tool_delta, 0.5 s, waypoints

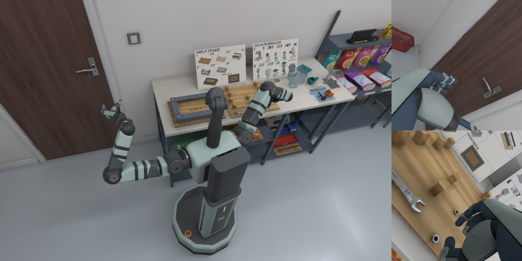R 559 1201 1247, 0 100 -1, -34 0 94, 13, tips 14 22 91, 14 57 92, 6 37 62, -8 33 55. L -411 899 912, -8 5 100, 94 -34 9, 81, tips 13 10 103, 18 -89 104, 3 -89 105, -11 -90 102. Base. Camera 2081, 3 77 64, 100 -4 0

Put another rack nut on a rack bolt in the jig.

R497502553499500504499t500500500i500500500m500500500r500500500 L500500500 B500500500
